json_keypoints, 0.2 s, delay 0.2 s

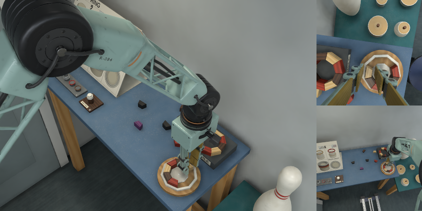R 794 -165 49, -1 0 -100, -100 0 1, 34. Base. Camera 279 -566 1069, 45 49 -75, 74 -68 0
{"arm": {"points": [794.9, -165.5, 168.9, 821.4, -165.5, 48.8, 767.2, -165.4, 49.1]}, "base": [0.0, 0.0, 0.000]}

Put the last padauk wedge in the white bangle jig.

{"arm": {"points": [804.0, -144.7, 195.7, 830.8, -147.6, 75.6, 776.9, -141.4, 75.7]}, "base": [0.2, 0.0, 0.000]}
